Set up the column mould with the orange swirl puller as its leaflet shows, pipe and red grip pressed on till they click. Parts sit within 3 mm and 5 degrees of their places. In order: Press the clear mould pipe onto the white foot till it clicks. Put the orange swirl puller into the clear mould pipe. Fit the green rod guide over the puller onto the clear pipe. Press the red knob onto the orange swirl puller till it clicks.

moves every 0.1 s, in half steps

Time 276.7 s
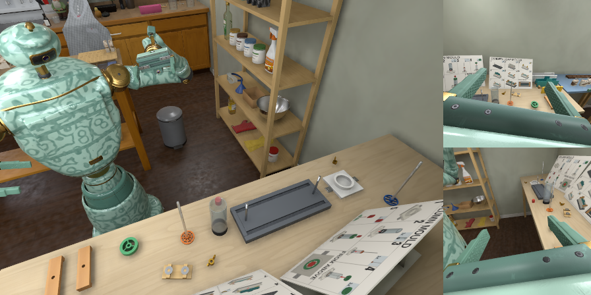C543 R349632368591527532537488408110e257673368 L444586427519508402403513482110e449633530

hold
B501503497
B504510491
L502500501 B507519482
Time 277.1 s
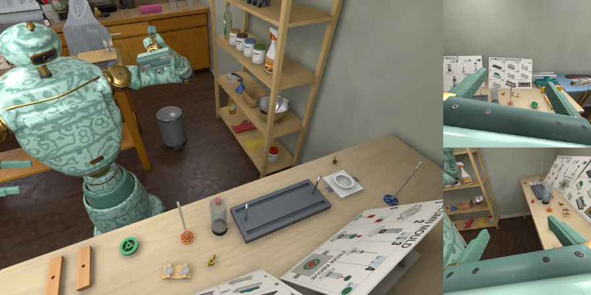C543 R349632368591527531535488407110e257673370 L445586426517508402402514484110e451633530

B511529472
B515538463
B518546455
B521553448
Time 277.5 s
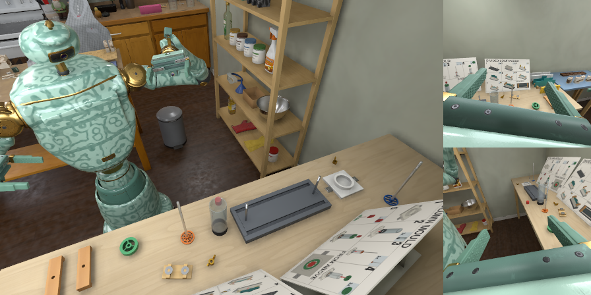C543 R355632372594527520524488404110e263673383 L457586419506508400401513495110e472633522

B524558443
R502498501 B526562440
B527564437
B527565436
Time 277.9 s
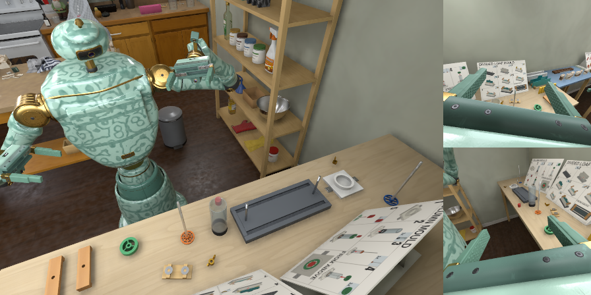C543 R365632378596527503506488401110e276673404 L474586406488508401402513513110e506633505

B526563439
B526562440
B523557445
B521552450
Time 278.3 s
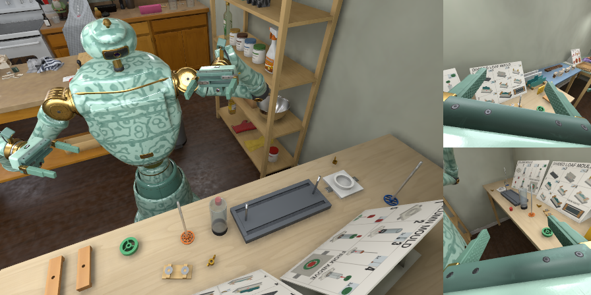C543 R375632381595527487489488401110e292673423 L487586390471508405405513530110e536633482

B518545456
B514536465
B511527473
L496498502 B507518483
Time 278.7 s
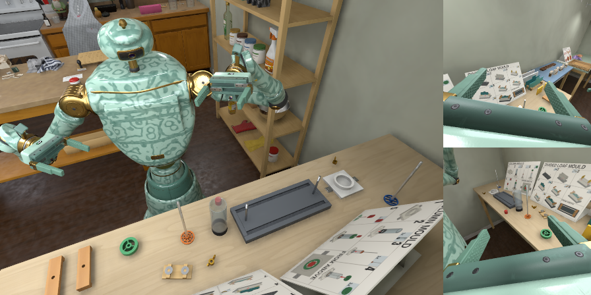C543 R381632382594527477480488403110e303673433 L493586380462508408409513539110e553633465

B503509492
hold
hold
hold
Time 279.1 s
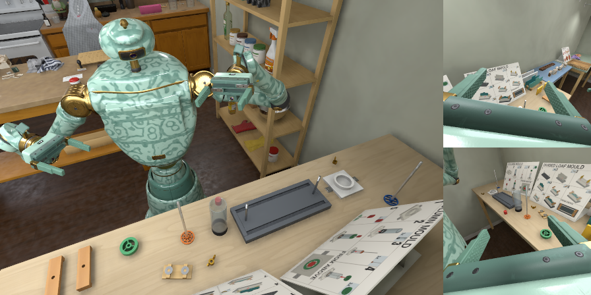C543 R381632382593527477479488403110e305673434 L493586379461508408409513539110e555633462

hold
hold
hold
L497514493504498501500
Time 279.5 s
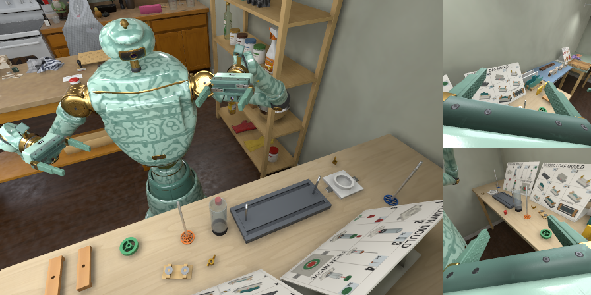C543 R381632382593527477479488403110e305673434 L494586379462508408409513539110e555633463

L496532481510494500497
L494552469518490498500
L493568461526488498497
L492580455530486499500
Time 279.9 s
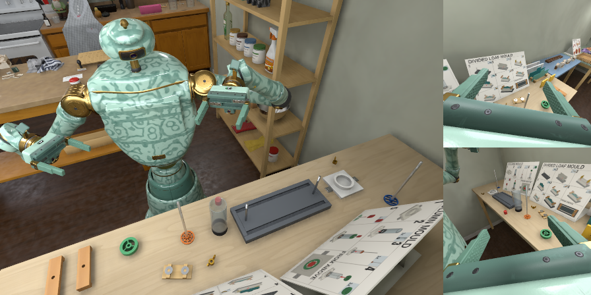C543 R381632382593527477479488403110e305673434 L492599372469522408406509534104e555630461

L493584454532484500497
L494584457533484498500
L493580464533484498497
L493576471533484498500
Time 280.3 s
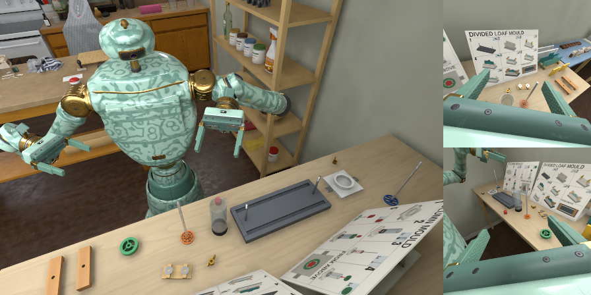C543 R381632382593527477479488403110e305673434 L491616363479543412403502524098e552631449

L493576475534482500497
L494574484534482500500
L495572489533484498497
L496568492533484498500
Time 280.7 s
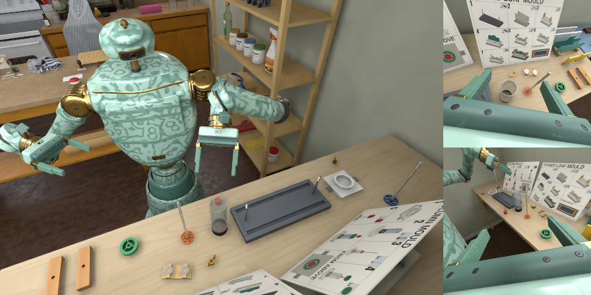C543 R381632382593527477479488403110e305673434 L490632360490563423401498512092e549632438

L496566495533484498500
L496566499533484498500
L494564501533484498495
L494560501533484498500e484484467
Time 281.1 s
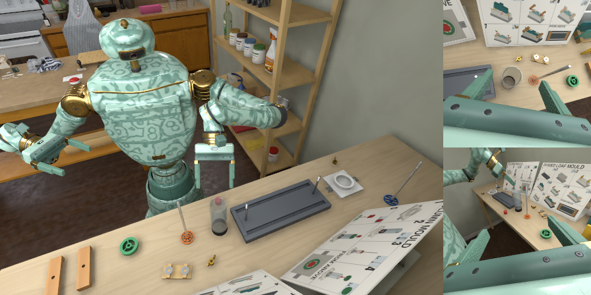C543 R381632382593527477479488403110e305673434 L489646359499580440400498500087e545631431

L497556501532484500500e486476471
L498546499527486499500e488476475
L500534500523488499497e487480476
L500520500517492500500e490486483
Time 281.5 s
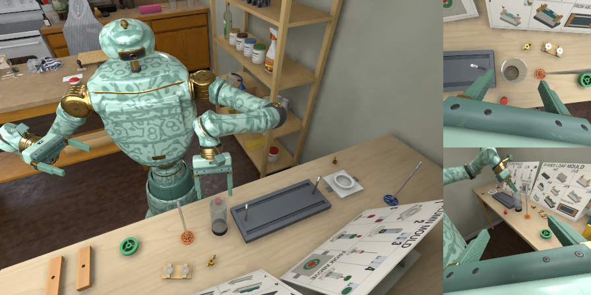C543 R381632382593527477479489403110e305673434 L489655359504590456401500489084e542627425

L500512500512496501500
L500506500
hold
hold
